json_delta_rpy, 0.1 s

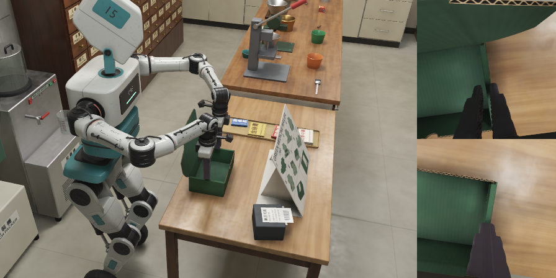R 501 -113 899, 1 0 -100, 1 -100 0, 0. L 498 108 898, 0 0 -100, -1 100 0, 12. Base. Camera 795 -1432 2033, -18 80 -58, 97 23 2

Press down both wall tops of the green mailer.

{"right": {"position": {"x": 0.1, "y": -0.1, "z": -5.3}}, "left": {"position": {"x": 0.0, "y": -0.4, "z": -5.2}, "grip": 0.00}}
